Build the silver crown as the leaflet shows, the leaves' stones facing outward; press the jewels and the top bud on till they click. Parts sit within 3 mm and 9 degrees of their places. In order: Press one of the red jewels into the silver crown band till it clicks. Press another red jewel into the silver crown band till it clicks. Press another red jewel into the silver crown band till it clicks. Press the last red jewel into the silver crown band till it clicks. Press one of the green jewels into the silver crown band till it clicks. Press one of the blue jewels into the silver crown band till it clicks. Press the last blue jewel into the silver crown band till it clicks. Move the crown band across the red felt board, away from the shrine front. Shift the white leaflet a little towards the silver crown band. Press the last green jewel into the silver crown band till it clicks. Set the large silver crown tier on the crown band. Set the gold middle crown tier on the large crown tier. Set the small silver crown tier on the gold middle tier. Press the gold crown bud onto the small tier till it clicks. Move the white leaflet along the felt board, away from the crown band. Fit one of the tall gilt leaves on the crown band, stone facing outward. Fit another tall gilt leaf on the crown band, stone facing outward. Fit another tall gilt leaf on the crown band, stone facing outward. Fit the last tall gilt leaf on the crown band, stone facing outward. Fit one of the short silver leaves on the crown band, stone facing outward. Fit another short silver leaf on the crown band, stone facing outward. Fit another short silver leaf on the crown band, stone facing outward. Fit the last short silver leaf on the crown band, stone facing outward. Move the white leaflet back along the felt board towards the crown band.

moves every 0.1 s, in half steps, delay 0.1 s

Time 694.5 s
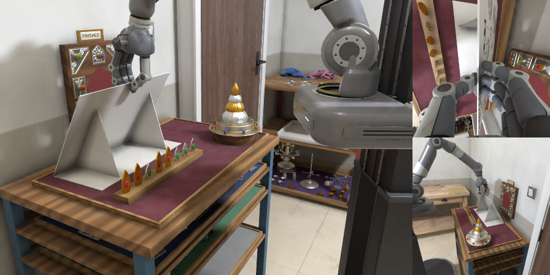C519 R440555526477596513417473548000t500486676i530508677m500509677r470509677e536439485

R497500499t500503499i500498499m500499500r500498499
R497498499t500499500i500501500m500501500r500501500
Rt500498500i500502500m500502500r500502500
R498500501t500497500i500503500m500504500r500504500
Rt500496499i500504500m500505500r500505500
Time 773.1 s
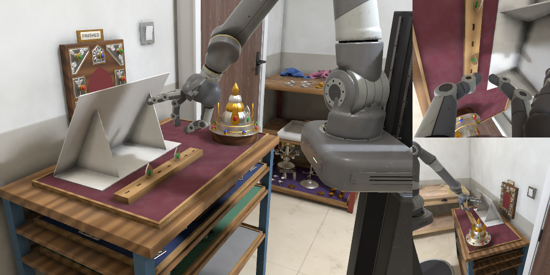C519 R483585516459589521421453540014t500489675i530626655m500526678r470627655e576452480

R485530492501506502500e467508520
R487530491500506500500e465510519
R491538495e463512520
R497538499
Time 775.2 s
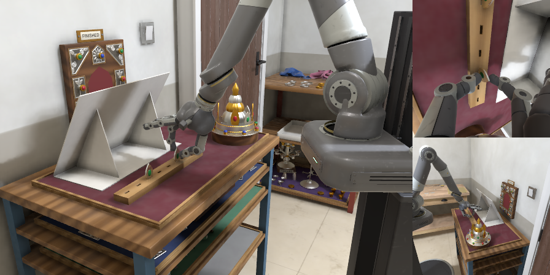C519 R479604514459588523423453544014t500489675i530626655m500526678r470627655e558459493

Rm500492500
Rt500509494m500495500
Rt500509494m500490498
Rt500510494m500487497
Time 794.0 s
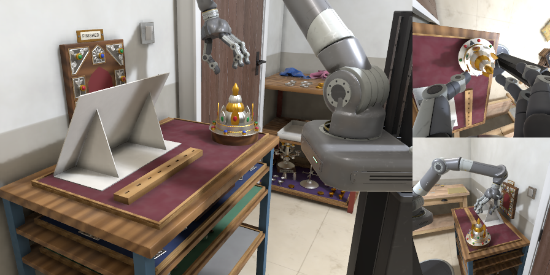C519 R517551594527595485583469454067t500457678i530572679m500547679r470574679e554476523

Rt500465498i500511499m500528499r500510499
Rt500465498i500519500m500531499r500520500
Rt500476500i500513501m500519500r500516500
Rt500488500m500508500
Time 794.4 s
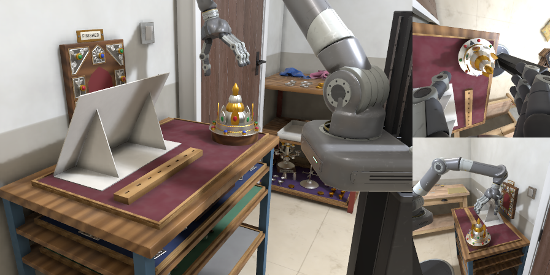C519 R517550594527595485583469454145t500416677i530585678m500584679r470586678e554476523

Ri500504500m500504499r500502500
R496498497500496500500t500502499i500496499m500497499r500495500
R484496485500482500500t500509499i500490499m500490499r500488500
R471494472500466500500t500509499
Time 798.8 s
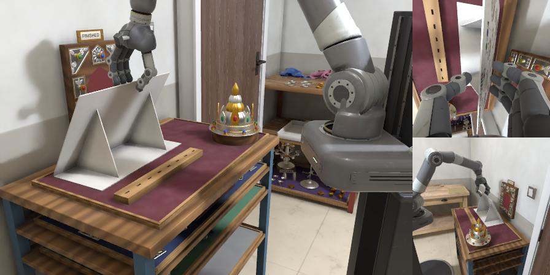C519 R442552526477597512415474546039t500467676i530531678m500530678r470531678e553464501

R495512503
hold
hold
Ri500499500m500499500r500499500
Rt500504500i500495500m500495500r500495500
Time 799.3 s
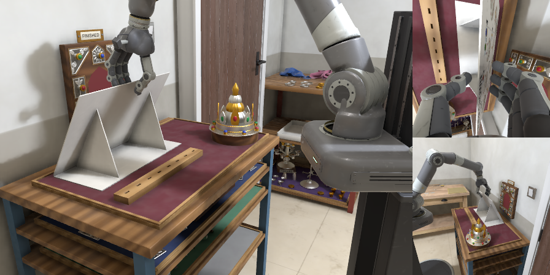C519 R440554526477597512415474546039t500467676i530531678m500530678r470531678e551465502

Ri500495500
Rt500504500i500495500m500495500r500495500
Rt500504500i500495500m500495500r500495500
Rt500504500i500495500m500495500r500495500
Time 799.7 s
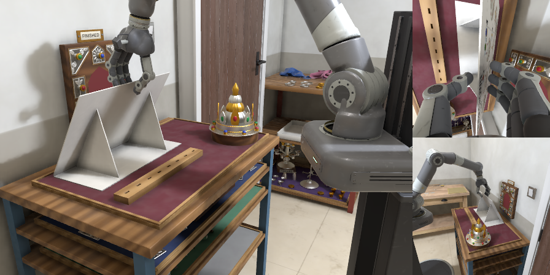C519 R440554526477597512415474546030t500471676i530525678m500525678r470525678e551465502

Rt500504500i500495500m500495500r500495500
Rt500504500i500495500m500495500r500495500
Rt500504500i500495500m500495500r500495500
Rt500504500i500495500m500495500r500495500
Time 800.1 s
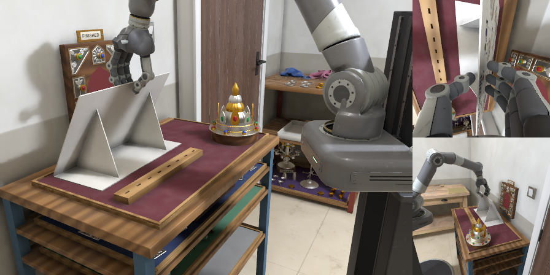C519 R440554526477597512415474546020t500476675i530519678m500519678r470520678e551465502

Rt500504500i500495500m500495500r500495500
Rt500504500i500495500m500495500r500495500
Rt500504500i500495500m500495500r500495500
Rt500504500i500494500m500495500r500495500
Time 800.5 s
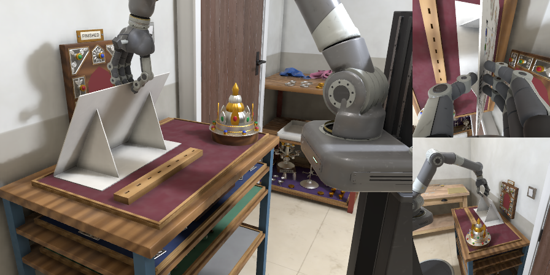C519 R440554526477597512415474546010t500480675i530514678m500513678r470514678e551465502

Rt500504501i500494500m500495500r500495500
Rt500504501m500496500r500495500
R500500500t500504501i500500499m500500499
Rt500501499i500498499m500499499r500499499
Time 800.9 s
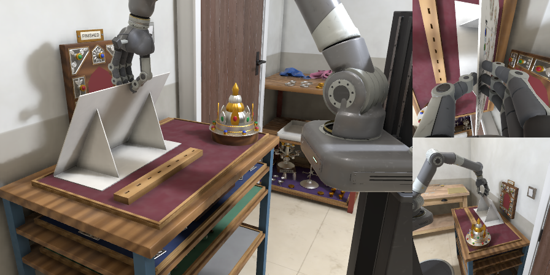C519 R440554526477597512415474546002t500484676i530509679m500509679r470509679e551465502

Rt500506497i500495498m500496498r500496498
Rt500510495i500492497m500493498r500494497
Rt500513494i500492497m500492497r500492497
hold
R489494505499500498500
R474486515498500496500m500494498
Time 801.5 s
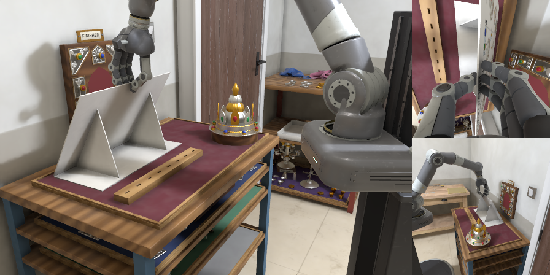C519 R440554526477597512415474546000t500485676i530508678m500508678r470508678e551465502

R459480522497500495500
R451478528497500493500
R446478530497500493500
R446480530497500493500
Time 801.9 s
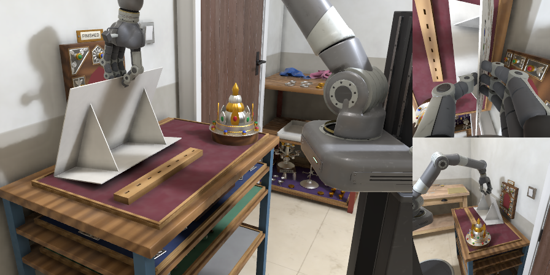C519 R432550531481598510414478547000t500485675i530507678m500507678r470508678e542471506

R450476526497500493500
R458466522497500495500
R478456524
R502452528
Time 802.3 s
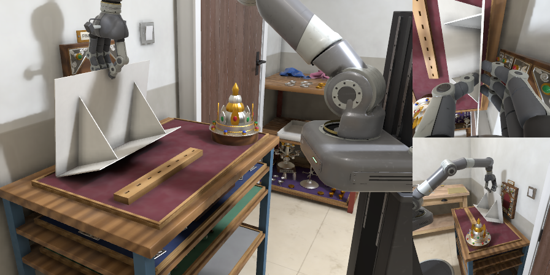C519 R422545537486599507413484547000t500486675i530507678m500507678r470508678e527484507

R519462540
R528480549500502500500
R530494554e519500526
R531498556500502500500
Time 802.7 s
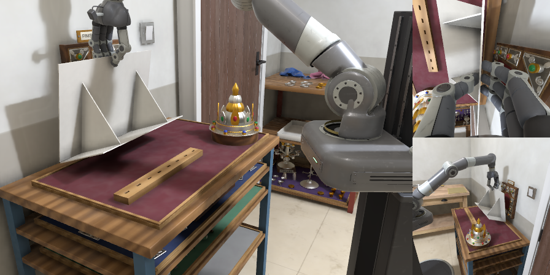C519 R424537545486599508414484548000t500486675i530507678m500508678r470508678e526486508

R531498556
R529498552500502500500
R529498552
R532498553
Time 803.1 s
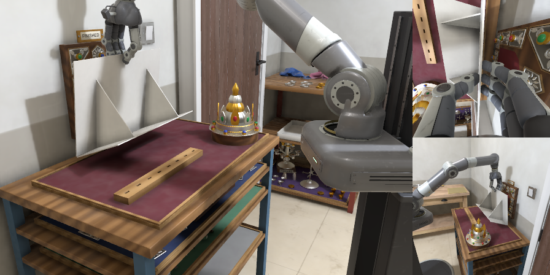C519 R431537557486599508414484549000t500486675i530507678m500507678r470507678e530486514

R533498555500502500500
R531498556
R530500554
R529500552502502499500
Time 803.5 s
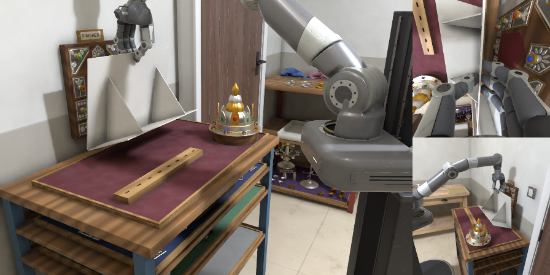C519 R438537570486599508415484550000t500486675i530507678m500507678r470507678e533487518

R529506551
R528516549500502500500
R522528536
R510534517
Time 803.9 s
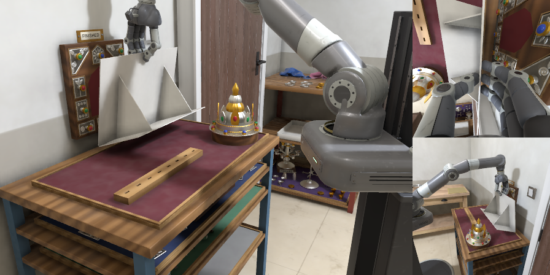C519 R444539582486599508415484551000t500486675i530507678m500507678r470507678e535489523

R503524501
hold
hold
hold
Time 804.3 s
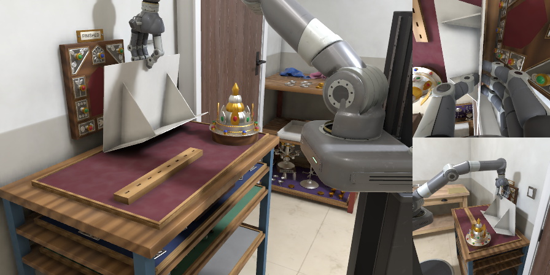C519 R445545584486599508415484551000t500486675i530507678m500507678r470507678e537489524

R502500499
R510508493e522488505
R521516488501500502500
R533516482502500504500
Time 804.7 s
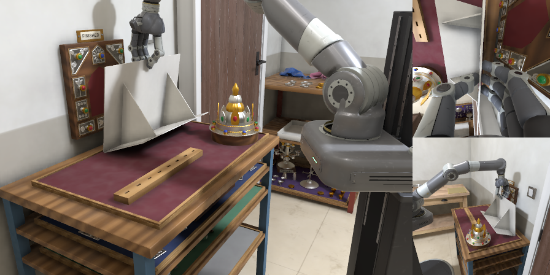C519 R446545584486599508416484551000t500486675i530507678m500507678r470507678e539488525

R540520477503500505500
R542522476503500505500
R543526475502500504500
R542528476502500504500
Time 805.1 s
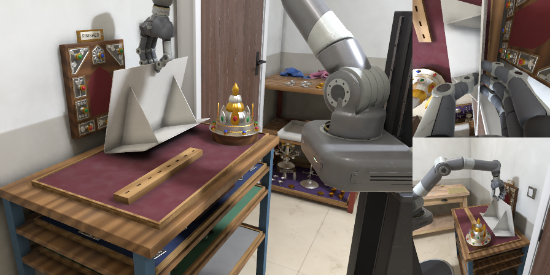C519 R454548578482598511416479551000t500486675i530507678m500507678r470507678e552476522

R538530477502500504500
R534532479502500504500
R529530482501500502500
R515522490
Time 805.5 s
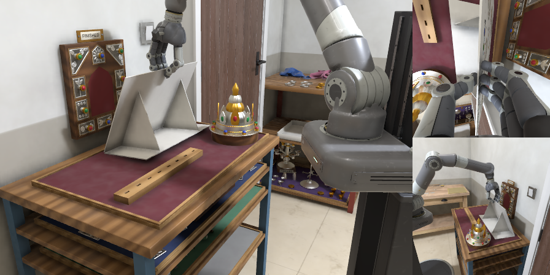C519 R462552574479597513417475550000t500485675i530507677m500507677r470507678e563468517

hold
hold
Rt500510496i500496499m500496498r500496498
R497506504500500500500t500503499i500499500m500499500r500498500
